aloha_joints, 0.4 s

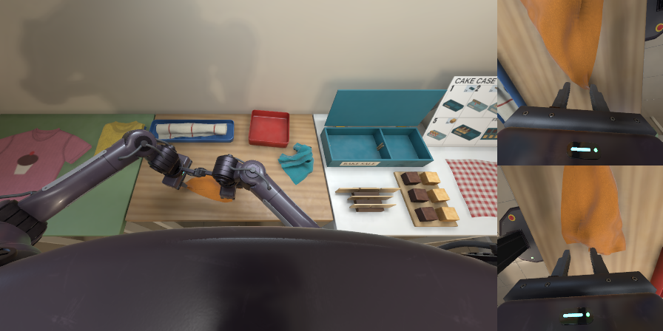R joints 8 -2 -42 88 -34 -91 -8, 381 64 71, 11 0 -99, 99 -10 11, 38. L joints 27 51 -50 101 -71 -40 8, 419 240 74, 13 -2 -99, -93 33 -13, 38. Torso joints 864. Base. Head 0 62. Camera 119 2 756, 47 0 -88, 0 -100 0
[0.471, 0.891, -0.877, 1.757, -1.242, -0.691, 0.137, 0.35, 0.137, -0.034, -0.735, 1.539, -0.598, -1.584, -0.132, 0.34, 0.864, 0.000, 0.000, 0.000, 0.000, 1.082]

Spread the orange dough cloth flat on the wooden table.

[0.476, 0.886, -0.885, 1.761, -1.248, -0.713, 0.139, 0.35, 0.139, -0.041, -0.737, 1.528, -0.595, -1.584, -0.132, 0.34, 0.864, 0.000, 0.000, 0.000, -0.001, 1.081]
